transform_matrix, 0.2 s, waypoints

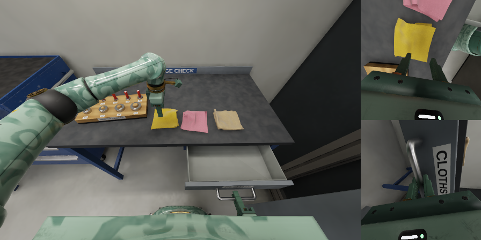R 215 -245 715, 91 0 -41, 41 0 91, 14. L 537 90 929, 0 0 -100, -100 1 0, 49. Base. Head 0 52. Camera 151 0 1343, 62 0 -79, 0 -100 0
right matrix: 0.001 0.407 0.914 0.215 1.000 0.004 -0.003 -0.245 -0.004 0.914 -0.407 0.715; gripper: 0.014
left matrix: -0.007 -1.000 -0.002 0.537 -1.000 0.007 0.002 0.090 -0.002 0.002 -1.000 0.929; gripper: 0.049
base: 0.000 0.000 0.000
head: -0.001 0.906

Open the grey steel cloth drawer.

right matrix: 0.002 0.411 0.911 0.203 1.000 -0.004 0.000 -0.245 0.003 0.911 -0.411 0.715; gripper: 0.000
left matrix: -0.007 -1.000 -0.001 0.536 -1.000 0.007 0.002 0.090 -0.002 0.001 -1.000 0.929
